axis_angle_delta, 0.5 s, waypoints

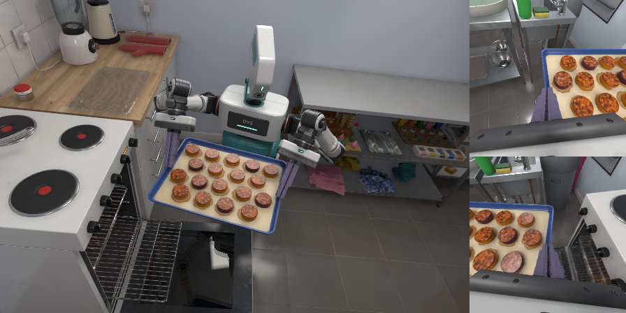R 650 -163 962, 64 12 -76, 2 -99 -14, 3. L 641 224 960, 65 -14 -75, 2 -98 20, 3. Base. Camera 1299 189 1669, -73 -15 -67, -28 95 10

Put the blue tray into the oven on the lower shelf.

right position: 3.9 13.3 -13.8; rotation: -0.08 0.00 1.00 5.9; gripper: 0.0
left position: -0.1 13.1 -13.7; rotation: -0.05 0.04 1.00 5.8; gripper: 0.0
base: 0.0 0.0 0.0
